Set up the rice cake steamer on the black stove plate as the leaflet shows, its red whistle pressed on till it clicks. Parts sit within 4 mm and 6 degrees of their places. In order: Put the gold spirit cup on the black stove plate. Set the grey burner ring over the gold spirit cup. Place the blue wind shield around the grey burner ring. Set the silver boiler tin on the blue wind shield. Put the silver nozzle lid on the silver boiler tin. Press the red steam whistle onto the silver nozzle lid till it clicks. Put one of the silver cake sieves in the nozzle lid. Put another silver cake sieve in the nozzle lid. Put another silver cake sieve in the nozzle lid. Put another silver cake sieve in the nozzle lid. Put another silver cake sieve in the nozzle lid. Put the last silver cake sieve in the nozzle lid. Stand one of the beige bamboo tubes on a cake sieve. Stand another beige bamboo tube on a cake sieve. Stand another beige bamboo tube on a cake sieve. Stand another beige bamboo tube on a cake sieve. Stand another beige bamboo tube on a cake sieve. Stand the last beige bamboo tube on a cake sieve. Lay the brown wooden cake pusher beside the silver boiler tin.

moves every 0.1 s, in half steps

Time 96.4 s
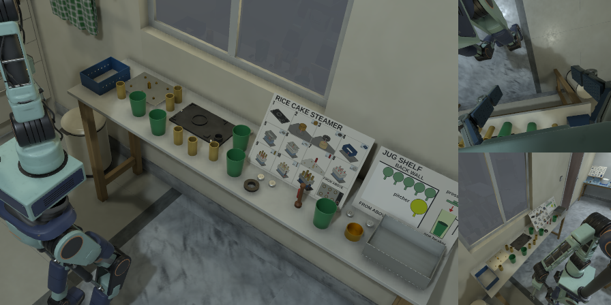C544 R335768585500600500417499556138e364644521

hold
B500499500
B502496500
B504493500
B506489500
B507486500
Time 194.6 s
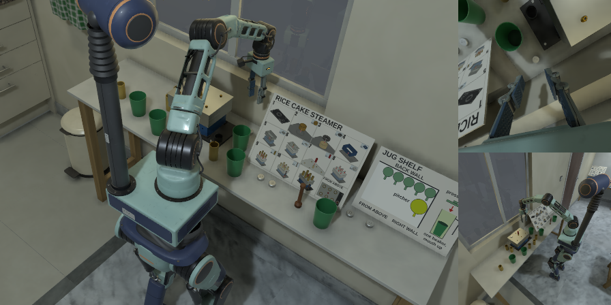C544 R545782627500600500443500582047e496680562

R500582502
R500596502
R498604501500498498500
R499598504
R498582501
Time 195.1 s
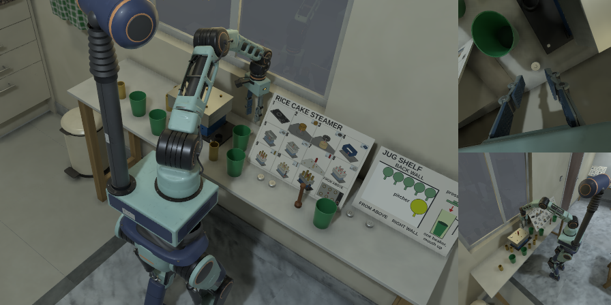C544 R545808627500600499442501581047e499692568

R498560501
R500530502
hold
R500500500
hold
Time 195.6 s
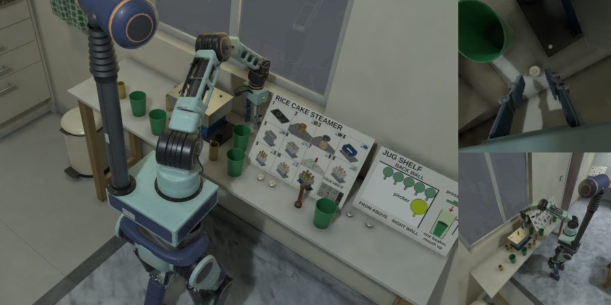C544 R545816628500600500442500581047e500696570

R500504500
R500526500
R500548500500498500500
R500552500
R500542500
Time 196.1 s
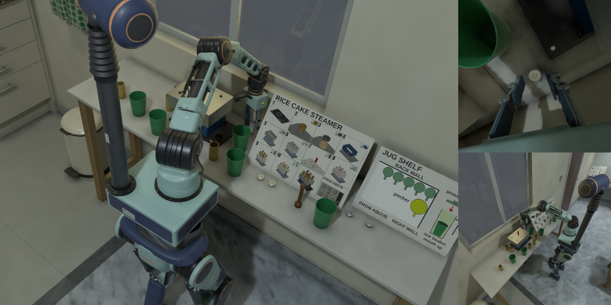C544 R545824628500600500441500581047e501701572

R500524500
hold
hold
R500500500500500500460
R500500500500500500460
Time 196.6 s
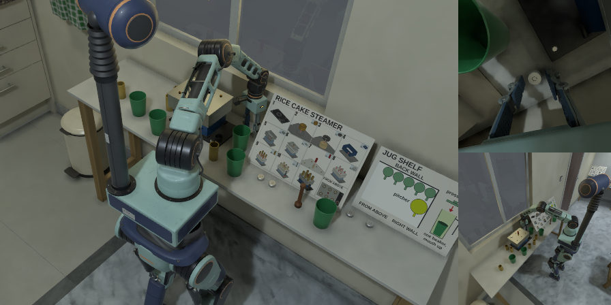C544 R545827628500600500441500581045e502703573

R500500500500500500460
R500500500500500500464
hold
hold
hold
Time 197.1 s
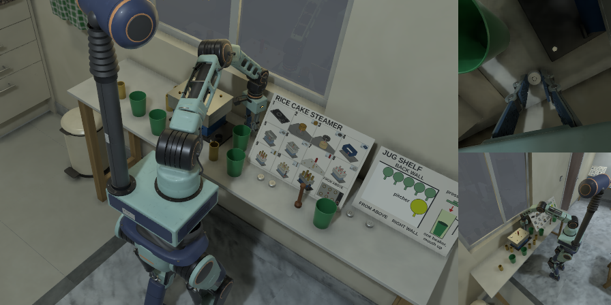C544 R545827628500600500441500581027e502703573

hold
R500476500
R500452500
R498428500e485458486
R498416501e482452483
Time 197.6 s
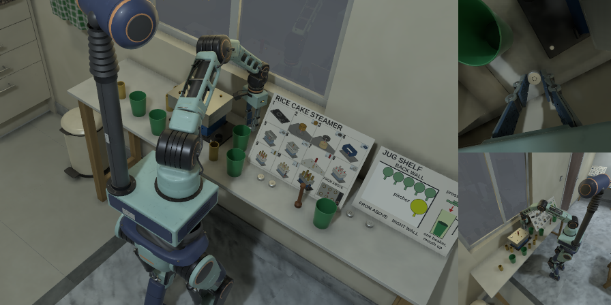C544 R545818628501600500441500581027e500697571

R491406504e480450480
R483402508e478452480
R469406515e472458480
R458412520
R445422527
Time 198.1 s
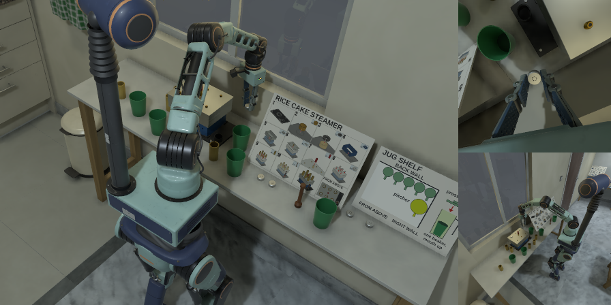C544 R538792631500600500441500581027e493684565

R436432533
R425444536
R418458539
R415472542
R410482545
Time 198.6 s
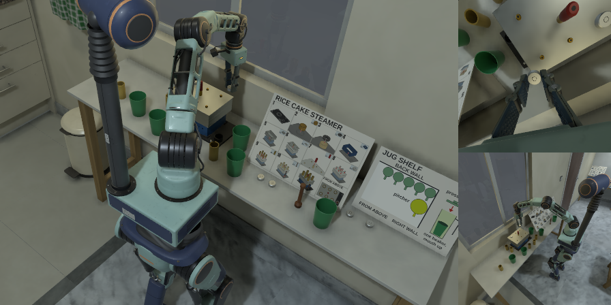C544 R518778641501600500441500581027e483681564

R410496543
R413506542
R429516533
R450522524
R474514514
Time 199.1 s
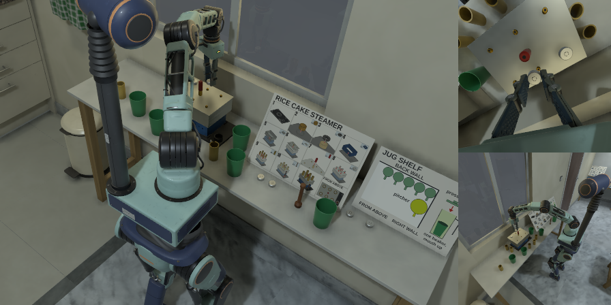C544 R497780650500600499441501581027e475687569

R493504504
hold
hold
R500520502
R499538504
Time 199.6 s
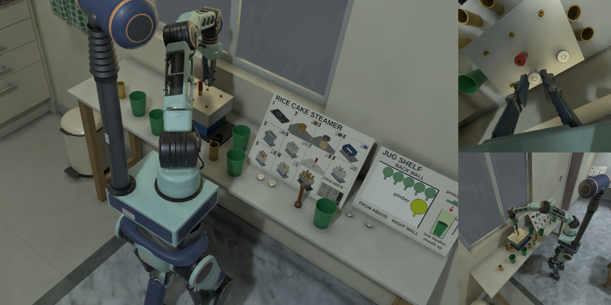C544 R496782651500600500441500581027e474688569

R500536502
R500524500
R500516500502500500500
R500514500
R500508500
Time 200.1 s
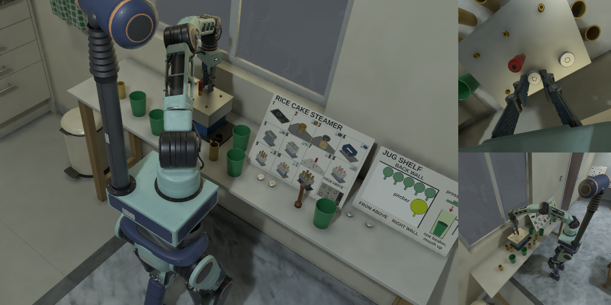C544 R496789651500600500441500581027e475691571

hold
hold
R500502500500500500515
hold
hold
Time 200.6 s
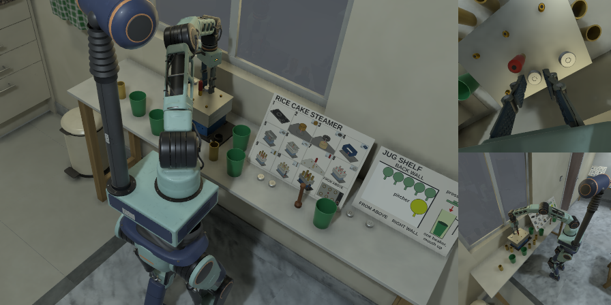C544 R496790651500600500441500581043e475691571

hold
R500492498
R503474495500498500500e494486492
R515464481500494500504
R529470458500492500500
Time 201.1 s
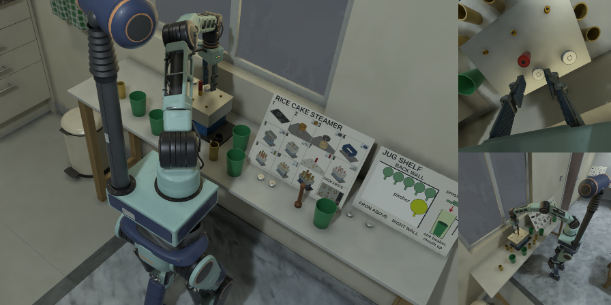C544 R498784648500600501439499579043e474687569

R545484437500488500500
R557488422500484500500
R564490411498480500500
R569492408498480500500
R568494412498480500500
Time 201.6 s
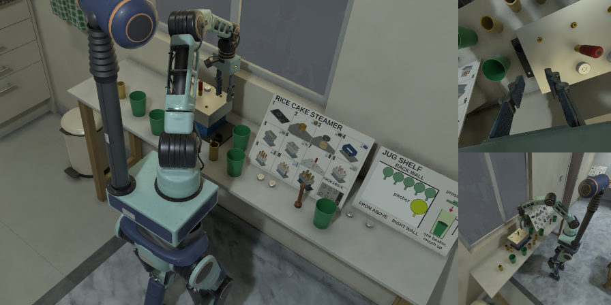C544 R515782626500600501427499568047e480672557

R567496414498482501500
R570498413498482500500
R571500415498480500500
R571500415498480500500e529476466
R573500416498480500500e529480468
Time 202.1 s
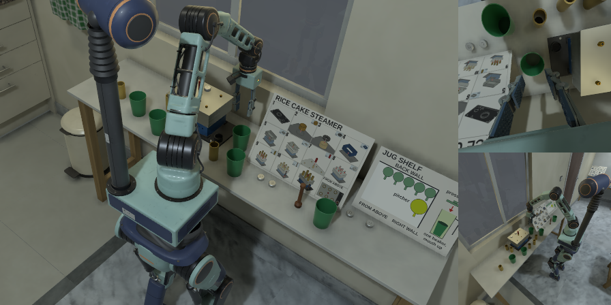C544 R534782603500600501416500554047e489663546

R575502416500480500500e535484468
R575504418500482500500
R576504420498482500500
R576504420498480500500
R578506423498480500500
